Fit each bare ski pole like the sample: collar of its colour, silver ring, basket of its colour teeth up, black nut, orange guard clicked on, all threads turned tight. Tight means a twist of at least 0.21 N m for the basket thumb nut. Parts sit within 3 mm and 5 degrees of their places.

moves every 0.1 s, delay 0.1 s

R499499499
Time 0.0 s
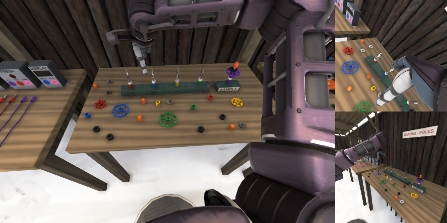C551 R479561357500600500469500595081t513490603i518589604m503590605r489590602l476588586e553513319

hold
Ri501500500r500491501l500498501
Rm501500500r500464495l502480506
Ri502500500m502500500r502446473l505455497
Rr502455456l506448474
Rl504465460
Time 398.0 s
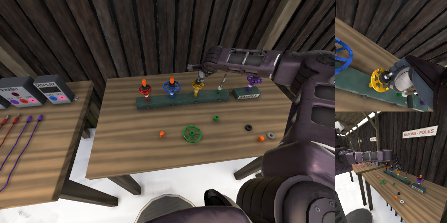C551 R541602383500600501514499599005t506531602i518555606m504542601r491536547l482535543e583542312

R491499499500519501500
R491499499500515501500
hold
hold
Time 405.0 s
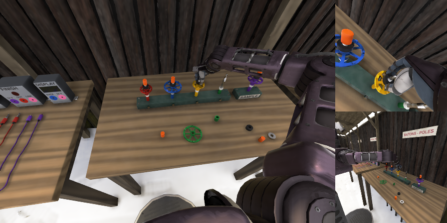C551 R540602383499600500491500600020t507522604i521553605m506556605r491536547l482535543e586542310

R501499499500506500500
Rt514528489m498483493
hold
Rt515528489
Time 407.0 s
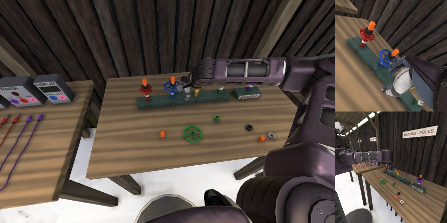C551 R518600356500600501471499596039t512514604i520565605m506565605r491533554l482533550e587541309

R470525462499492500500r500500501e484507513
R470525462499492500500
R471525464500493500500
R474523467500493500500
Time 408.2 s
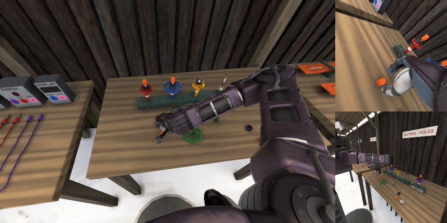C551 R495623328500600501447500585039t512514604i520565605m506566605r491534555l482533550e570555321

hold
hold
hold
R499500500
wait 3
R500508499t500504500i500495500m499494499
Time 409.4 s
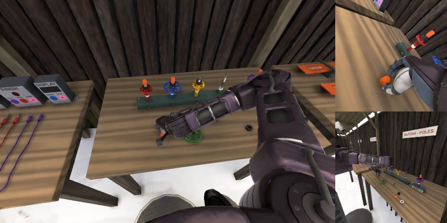C551 R495629328500600500447500585030t512518604i520560605m505560605r491534555l482533550e569558321

Rt500503500i500495500m500495500
Rt500503500i500495500m500496500
Rt500503500i500495500m500496500
Rt500503500i500495500m500495500
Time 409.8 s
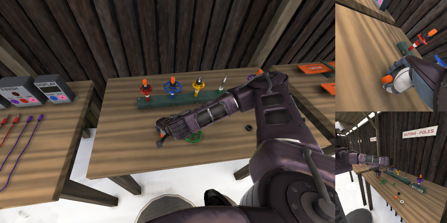C551 R495630328500600500447500585021t513521604i520554605m505555605r491534555l482533550e569560321

Rt500503500i500495500
Rt500504500i500495500m500496500
Ri500495500m500495500
Rt500498500
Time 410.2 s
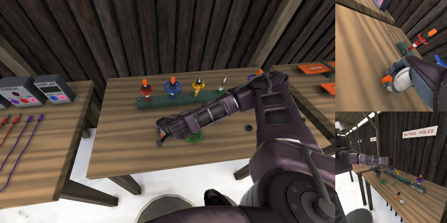C551 R495630328500600500447500585013t513524604i520549606m505550605r491534555l482533550e569560321

Rt500502500i499498500m500499500
Rt501508498i499497499m500499499r500500499l500500499
Rt501515496i499496498m500498498r500500497l501500498
Rt502515495i499494497m500495497
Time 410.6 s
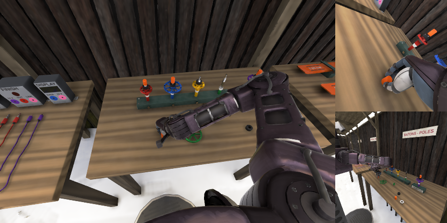C551 R495630328500600500447500585012t513524604i520548606m505549605r491534555l482533550e569560321

Rt501514496i498492497m500493497l501501498
Rr500500498l501500498
Rr500500498
Rr500500498l500500498
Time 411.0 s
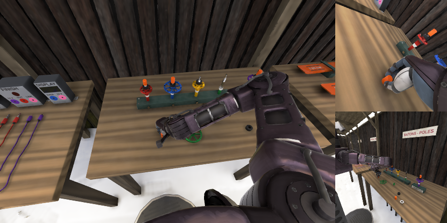C551 R495630328500600500447500585010t512526604i520548606m505549605r492534552l483533547e569560320

hold
Rt502513496r500500498l500500498
R500499500
R502491503
R506481508r500501498l500501499
R512472517
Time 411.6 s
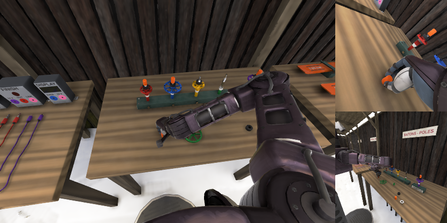C551 R495630328500600500447500585010t512526604i520547606m505548605r492533550l482533545e570559320

R519468525
R525466532
R528467535r500501499l500501499
R529468537
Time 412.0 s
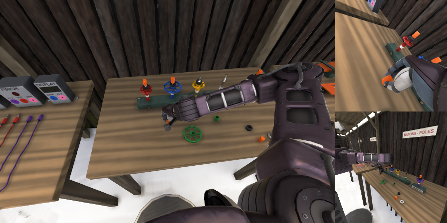C551 R502618336500600500447500584010t512526604i520547606m505548605r492534548l482534544e580549316

R529469539
R530471540
R530472539
R531473540
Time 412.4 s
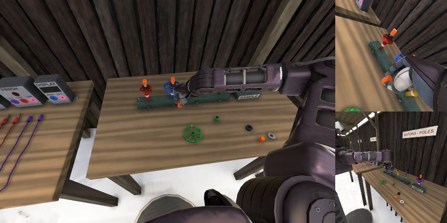C551 R516604354500600500447500585010t512526604i520547606m505548605r492535547l482535543e588542308

R530474540
R529476539
R528478536
R524483530
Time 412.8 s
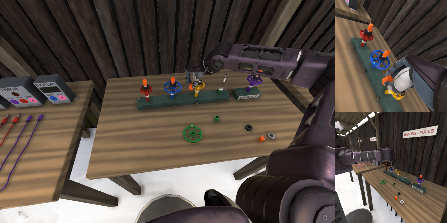C551 R529593371499600500447500585010t512526604i520547606m505548605r492535547l482535543e590539306

R520487525
R514494519
R509498513
R505500507
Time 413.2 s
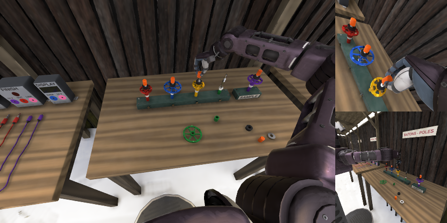C551 R538588382499600500447500585010t512526604i520547606m505548605r492535547l482535543e589539308

hold
hold
R499499498
hold
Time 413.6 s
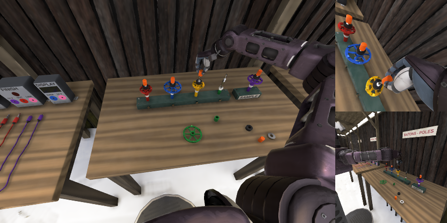C551 R539588384500600500446500584010t512526604i520547606m505548605r492535547l482535543e588539308

R500501498
R500503498
R500504499
R499505499
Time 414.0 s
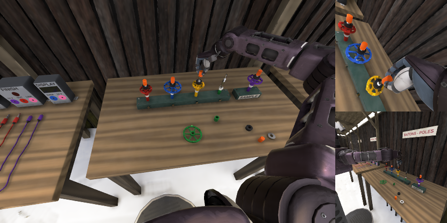C551 R540589384500600500447500585010t512526604i520547606m505548605r492535547l482535543e588539308

R499505499
R499506498
R499506499
R499505499
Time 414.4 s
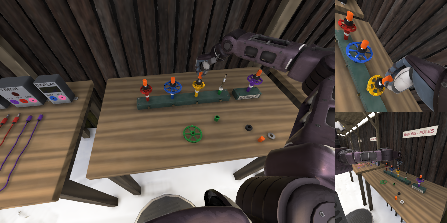C551 R539591383500600500447500585010t512526604i520548606m505548605r492535547l482535543e588540308

R499505499
R500505498
R500505499
R499505499
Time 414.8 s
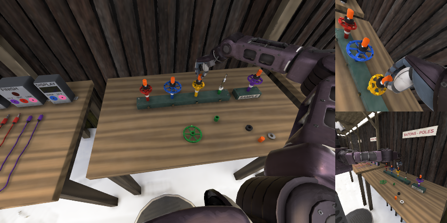C551 R540594383500600501447499585010t512526604i520548606m505548605r492535547l482535543e588541308

R499506499
hold
R500499499
hold
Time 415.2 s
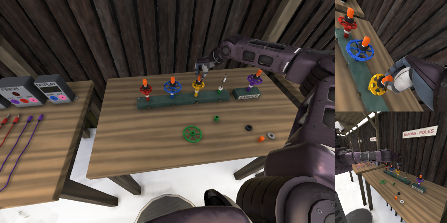C551 R539595384500600501447499585010t512526604i520547605m505548605r492535547l482535543e588541309

hold
hold
hold
hold
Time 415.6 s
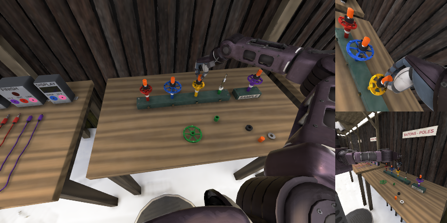C551 R540594384500600501447499585010t512526604i520547606m505548605r492535547l482535543e588541308

Rt502509498i500496498m499496498r500501500
Rt500502500i500499500m500499500r500501500
R499498499t500498500i500502500m500502500r500499500
R499497499t500497500i500504500m501504500r500499500
R499495499t500494500i500508500m500509500r500499501l500500501
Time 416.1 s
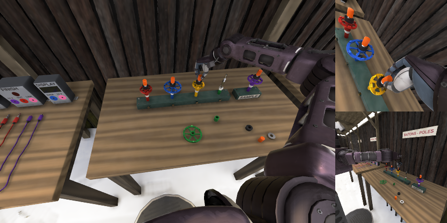C551 R540594384500600500447500585012t513524604i520548606m505549605r492536547l482535543e588541308

R499493499t500493500i500512500m500510500r500499503l501498502
R499493499t500497500i499508500m500507500l500498505
R499493499t500501500r500499506l500499503
R499493499t500502500l500500502
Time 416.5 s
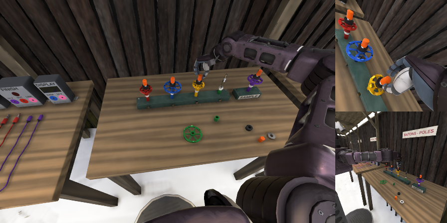C551 R539592384500600500447500585028t512518604i520559606m505559605r492534550l482533545e588541308

R499494500i500499500m500499500l500500501
R498495502l500500501
R497496503r500500501l500500501
R496498504r500500501l501500503
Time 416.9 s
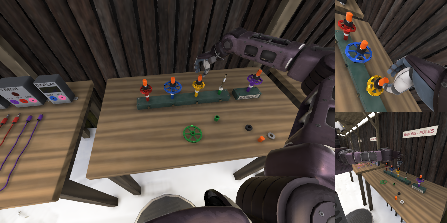C551 R539590384500600500447500585026t513520604i519559606m506559605r492533554l482533548e588540309

R496499504
R496500504
R496500504
R496501503
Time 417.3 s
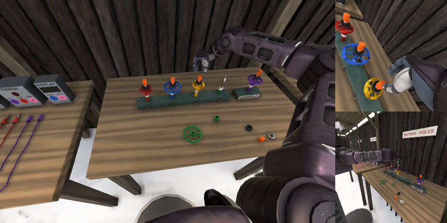C551 R538590386500600500447500585026t513520604i519558606m506558605r492533555l482533550e586540310

R497502502
R498504501
R499505500
R499507499
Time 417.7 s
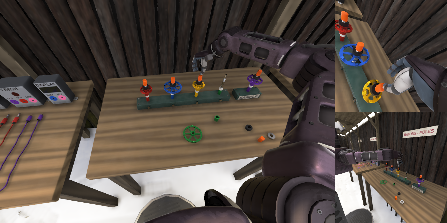C551 R537590388500600501447500585026t513520604i519558606m506558605r492533555l482533550e584540311

R500509500
R500511500
R500513500
R500515501t501500501
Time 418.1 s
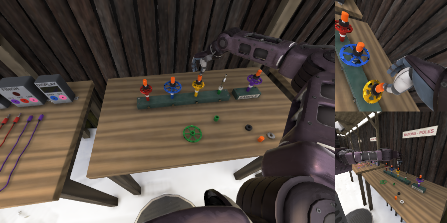C551 R537591388500600501447499585026t512520604i519558606m506558605r492533555l482533550e584541313

R500517501
R500520501
R499502504t503499501
R500502503
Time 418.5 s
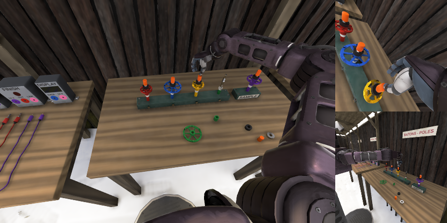C551 R537591389500600501447499585025t511521604i519558606m506558605r492533555l482533550e584541314

Rt503498501
Rt500501500
hold
hold
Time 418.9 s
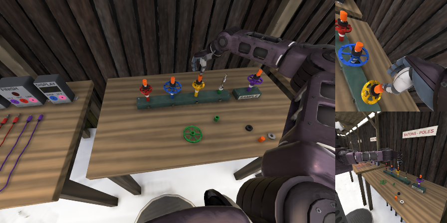C551 R537591388500600500447500585026t513520605i519558606m506558605r492533555l482533550e584541312

R500502498t500498500i500502500m500503500
R500501498t501492500i500507500m500507500
R501494497t501491500
R503486494t501489501
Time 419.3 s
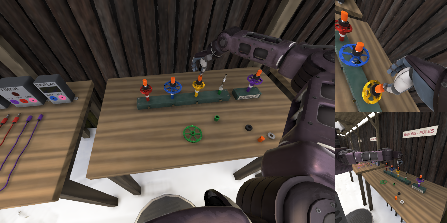C551 R537591388500600500446500584028t512520604i520560606m506561605r492533555l482533550e584541312

R508481486500500500500t500496500
R513482477t499500500
R520491467t499502500
R525502460
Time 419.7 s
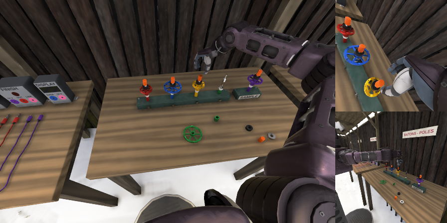C551 R540585383500600500447500585041t513511605i520565606m506565605r492533555l482533550e589539307

R526515458t500501500
R525523460t500501500
R522529463
R520534466
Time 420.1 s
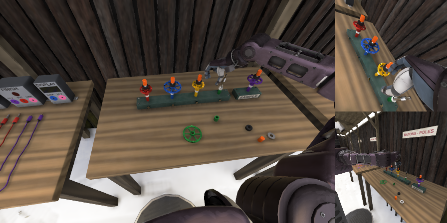C551 R550590367500600501447499585040t513513605i520565606m506565605r492533555l482533550e601544293

R518539470
R516542474
R513543479
R509540485
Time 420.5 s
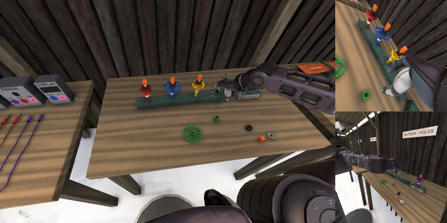C551 R558605354500600500447500584040t513513605i520565606m506565605r492533555l482533550e607548281

R505535490
R502530494
R501523497
R500517499
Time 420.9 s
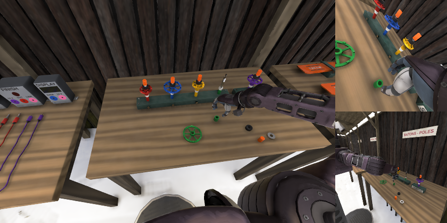C551 R561620350500600500446500584039t513513605i520565606m506565605r492533555l482533550e608550279

R499508499
hold
R499500499
hold
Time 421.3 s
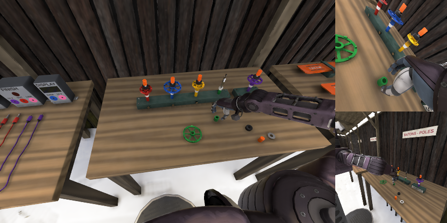C551 R562625349500600500446500584039t513513605i520565606m506565605r492533555l482533550e607550281

hold
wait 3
R499506500t500505500i500495500m500495500e500506501
R499512500
R499514500t500505500i500495500m500495500
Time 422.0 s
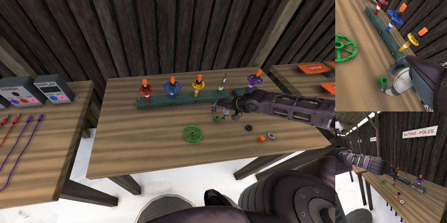C551 R562625349500600500446500584038t513514605i520565606m506565605r492533555l482533550e607550281

R498511499t500505500i500494500m500495500
R498507499t500505500i500494500m500495500
Rt500505500i500494500m500495500
Rt500505500i500494500m500495500
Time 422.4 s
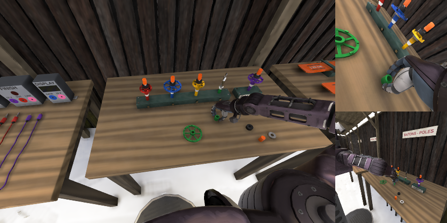C551 R561629349500600500446500584025t513520605i520557606m506558605r492533555l482533550e606551283

Rt500505500i500494500m500495500
Rt500506500i500494500m500495500
Rt500501499i500499499m500495500
Rt501507498i500496498m500498499l500500499
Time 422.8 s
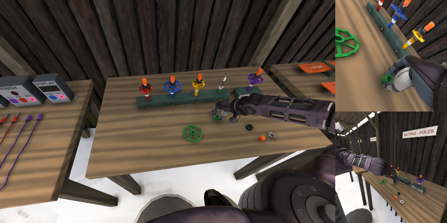C551 R562629349500600500446500584017t513523605i520552606m506553606r492533555l482533550e606551283

Rt501514496i499494498m499496498r500501498l500500498
Rt502518495i499492498m499495497r500500497
Rt501514496i499493498m499495498l500500498
Rr500500498l500500498
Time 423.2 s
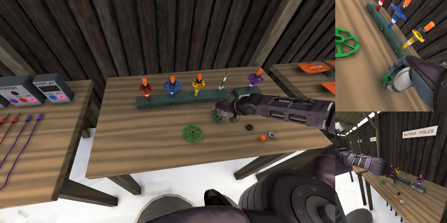C551 R562629349500600500446500584015t513525605i520552606m505552605r492534554l482533549e606551283

Rr500500498
R499498500r500500498l501500498
R499490501
R499480502i498492497m500494497r500500498l500500498
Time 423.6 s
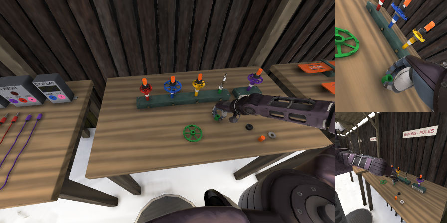C551 R562629349500600500446500584015t512525605i521552606m505552605r492534551l482533547e606551283

R500470507t502514496r500500498l500500498
R502462512
R504458519r499501498l500501498
R505456524t502515496
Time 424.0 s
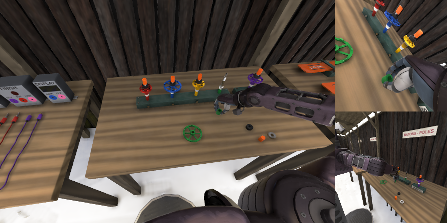C551 R562618352500600500447500585015t512525605i520552605m505552605r492533549l482533545e608549280

R506457529
R507458532
R507460535t502516495i499491498r500501500l500501499
R508463536t502518494i499490497m500494497
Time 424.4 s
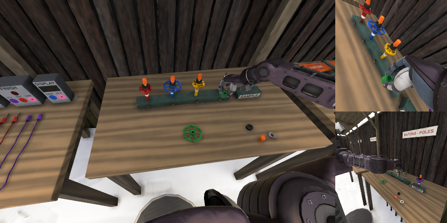C551 R565600364500600500446500584015t513525605i520552605m505552605r491534548l482534543e606547285

R508468536
R508473534m500493497r500501499
R507481530e481489525
R506488526e483491521
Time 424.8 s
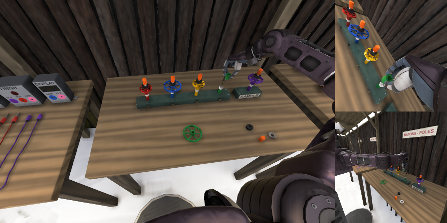C551 R569586378500600500446500584014t512525605i521551606m505552605r492535547l482535542e599545295

R504496518
R502505510500500499500
R501505504
hold
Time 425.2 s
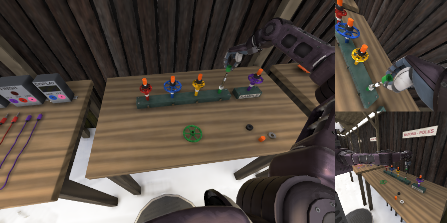C551 R572585387500600500446500584014t512525605i521551606m505552605r492536547l482535542e594542302

hold
hold
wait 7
R498499498i497490496r500501500
hold
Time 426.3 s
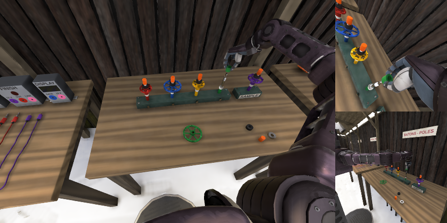C551 R572585387500600500446500584014t512525605i521551606m505552605r492536547l482535542e594543303

R499499499
hold
hold
R499502499
R499504498t502515495i499491497m500494498
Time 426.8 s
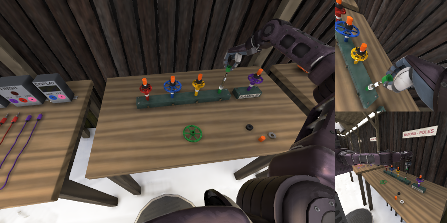C551 R572585387500600500446500584014t512525605i520551605m505552605r492536547l482535542e594543303

R499505498t502513497i499492498m500495499
R499505498t502513496
R499505499m500495498
R499505499
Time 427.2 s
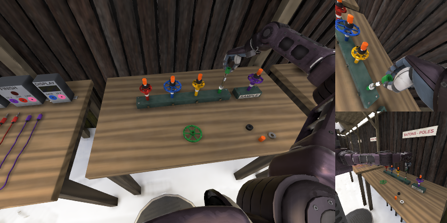C551 R572587387500600500446500584015t513525605i520552606m505552605r492536547l482535542e594543303

R499505499
R499506499
R499506499
R499505499
